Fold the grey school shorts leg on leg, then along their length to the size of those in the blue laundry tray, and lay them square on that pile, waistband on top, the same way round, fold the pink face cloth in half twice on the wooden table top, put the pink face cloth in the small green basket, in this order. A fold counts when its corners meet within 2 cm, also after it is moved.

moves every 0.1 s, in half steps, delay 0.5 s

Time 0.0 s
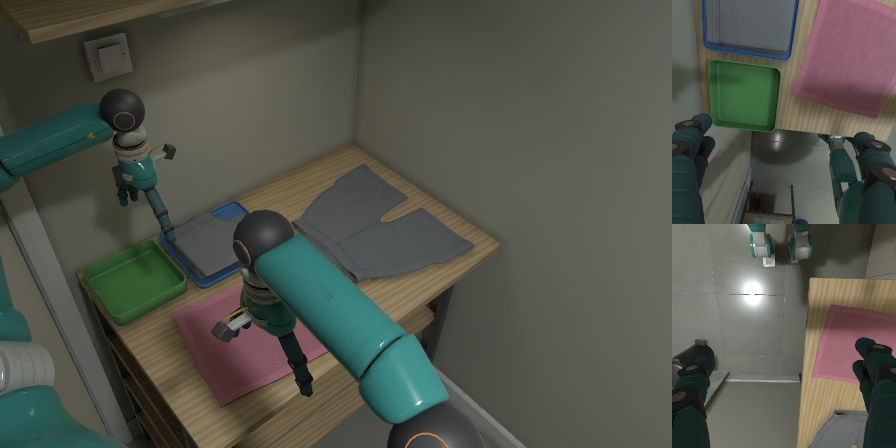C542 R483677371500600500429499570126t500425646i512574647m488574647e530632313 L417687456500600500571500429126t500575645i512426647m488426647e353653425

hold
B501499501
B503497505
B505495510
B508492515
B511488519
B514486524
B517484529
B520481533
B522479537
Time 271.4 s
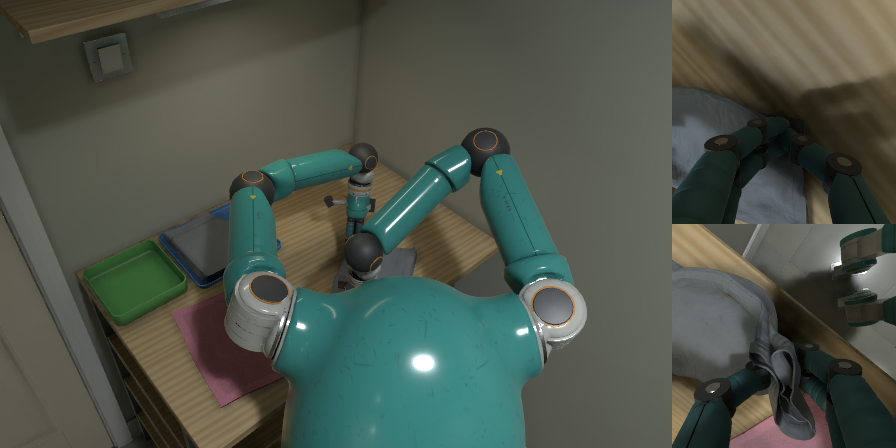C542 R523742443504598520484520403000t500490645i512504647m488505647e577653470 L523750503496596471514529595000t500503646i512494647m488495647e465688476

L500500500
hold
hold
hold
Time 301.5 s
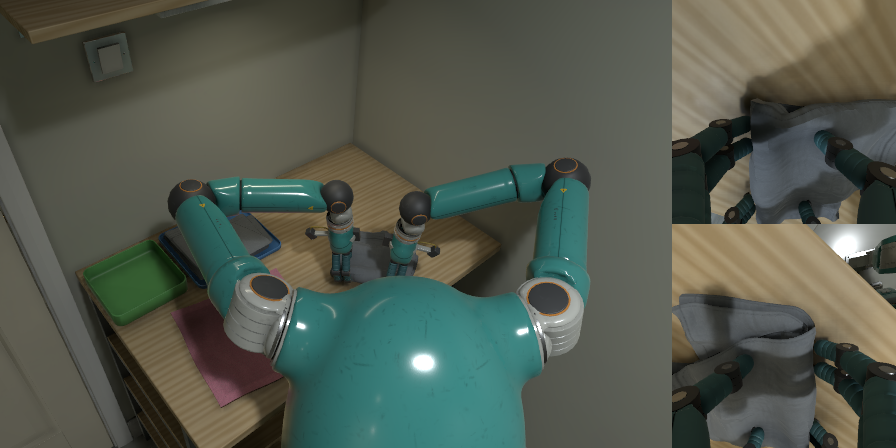C542 R545750480490599511484510402056t500463645i512536647m488536646e622670471 L518750486514599508516490598056t500537645i512464647m488464647e436687465

R500472500 L500470500
R500482500 L500482500
hold
hold
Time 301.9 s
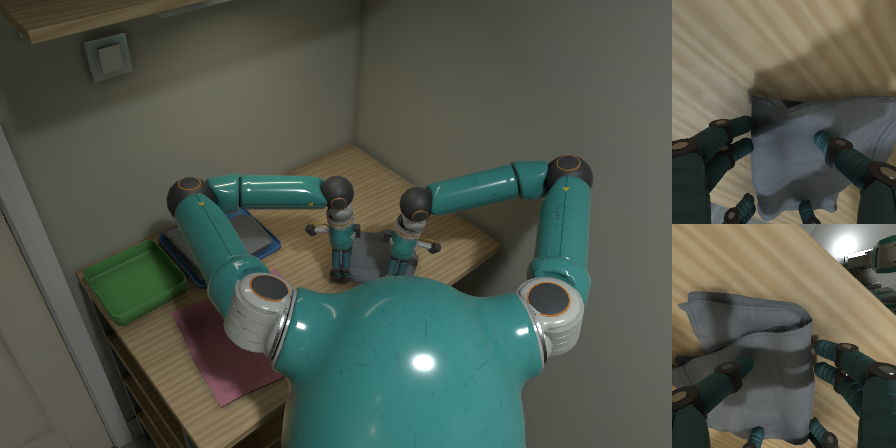C542 R544745480490599512483510402056t500463645i512536647m488536646e623667470 L518745485514599508516490598056t500537645i512464647m488464647e436684465

hold
R506498505500498500500t500508501i500491500m500492501 L508498512t500492500i500508500m500509500
R514496513499496498500t500512501i500488500m500488501 L514496524498500501500t500488500i500512500m500512500
R520494515498494497500t500512500i500488500m500488500 L518494534497500502500t500488500i500512500m500512500
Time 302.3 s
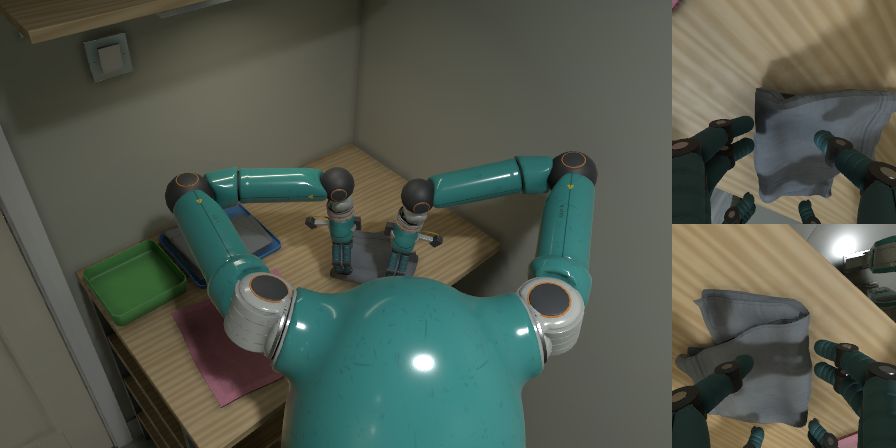C542 R544741480490599511484510402056t500463645i512536647m488536646e623665470 L518741485514599508516490598056t500537645i512464647m488464647e436682465

R521494517495494496500t500512500i500488500m500487500 L522494538497500502500t500488500i500512500m500513500
R524496520495494496500t500507498i500495498m500494498 L524496542497500502500t500488500i500512500m500512500
R525498522496492498500t500503500i500497500m500497500 L525500543497500502500t500488500i500512500m500512500
R525502522496492498500t500505499i500496499m500496499 L525504546497500502500t500496499i500503499m500503499
R524506520495492496500t500513496i500489497m500490497e505498497 L526508548497500502500t500489496i500509497m500509497
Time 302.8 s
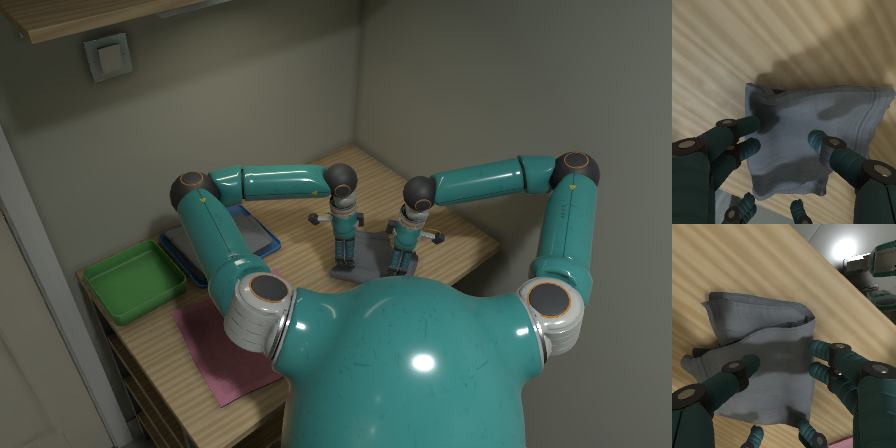C542 R547740482491599510487509401036t500473646i512526647m488527647e625665469 L520740489513599507516491598036t500527646i512474647m488474647e440682467

R522512521495492496500t500502500i500499500m500498500 L526514545497500502500t500497499i500502499m500503499
R521514520495492496500t500507497i500494498m500493498 L524516542497500502500t500490497i500508498m500509498
R520518515497494495500t500494503i500504502m500504502 L523520540497500502500t500486493i500512495m500512495
R517518515498494497500t500495502 L521518537499500503500t500502501i500499501m500499501
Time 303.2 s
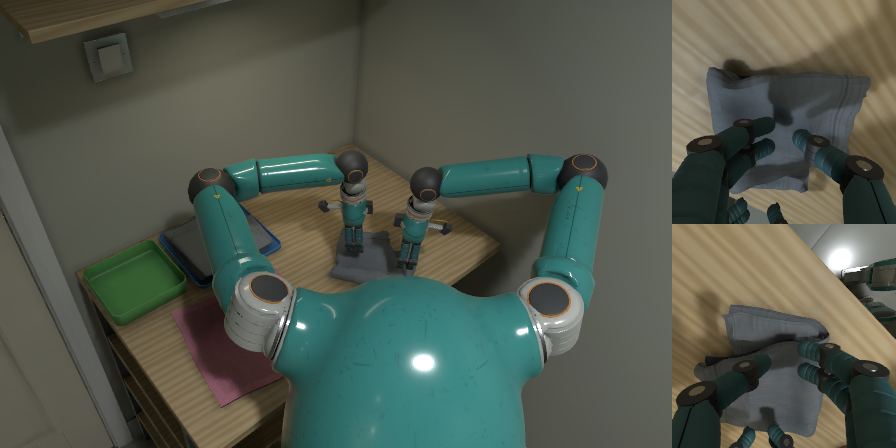C542 R552740486492599507492506401024t500479645i512520646m488520646e628665468 L525740498512599504516494599013t500515646i512485647m488486647e446683470

R514518513496494498500 L517516532499500503500t500498500i500502500m500502500
R511514512496496498500 L515512526498500501500t500508504i500495503m500494503
R506508505 L509508513t500506503
hold
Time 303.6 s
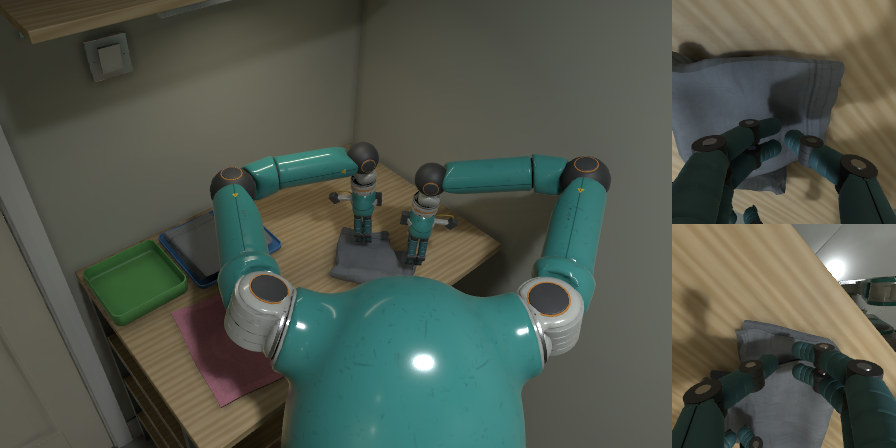C542 R557743490495600502498502400010t500487643i512514645m488514645e629667467 L531743508510600500516498599000t500505642i512493644m488494644e458685474

L498500501i500498501
hold
L500502500
R500508500 L500510500
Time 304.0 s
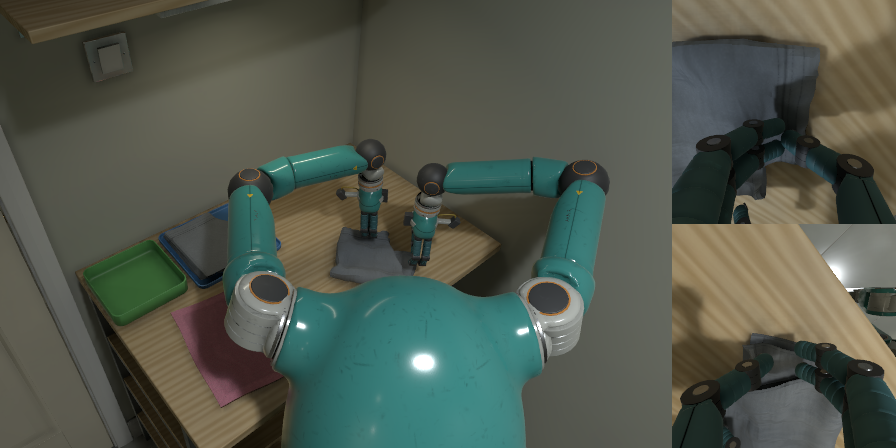C542 R559746493497600500501500400019t500481645i512518647m488518647e629669468 L534746514508600499516500599000t500508643i512492645m488492646e464686475

R500516500 L500516500
R500520500 L500520500
R498520501 L502518499
R500516500 L502516499
R500512500 L500512500
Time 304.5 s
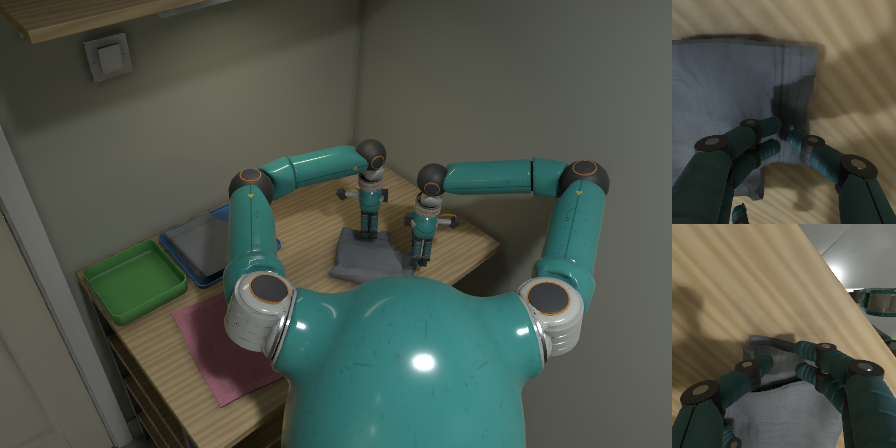C542 R560746493497600500501500400019t500481645i512518647m488518647e629669468 L534746514509600499516499599006t500512645i512489646m488489647e465687475

R500508500 L500510500
R500506500 L500506500
R500506500
R500506500
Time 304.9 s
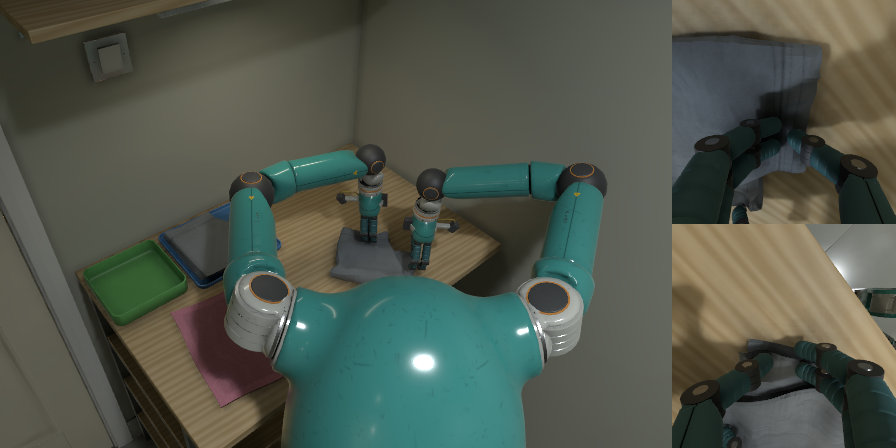C542 R559750493497600500501500400019t500481645i512518647m488518647e629671468 L534750514509600499516499599006t500512645i512489646m488489647e465689475

R500506500 Li500499501
hold
Rt500499500 Lm500499500
R500504500 Li500498501
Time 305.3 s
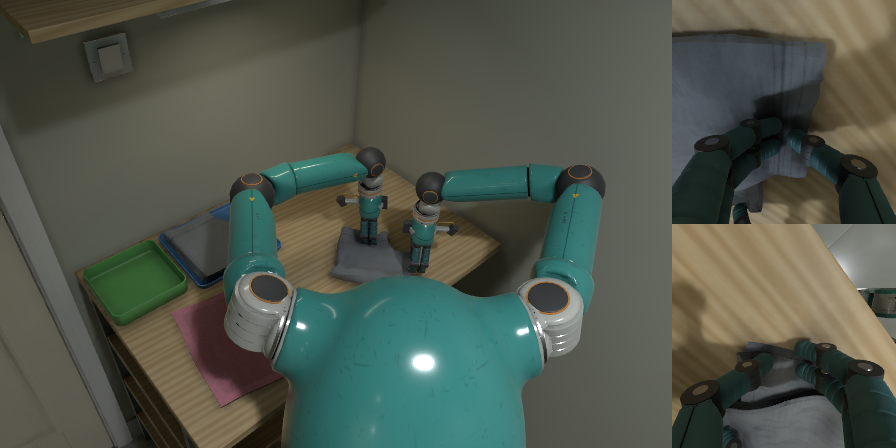C542 R559752493497600500501500400019t500481645i512518647m488518647e629672469 L535751514509600499516499599005t500512645i512490646m488489646e465689475

hold
Rt500499501
L500502500
Lm500499501
L500504500
Lt500501501
Li500498502
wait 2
L499504503i500497501
L501504504m500499500
Rt500498501 L500504507
L501504509
L501504512t500500499
Rm500501501 L502506513
L502506513m500501499
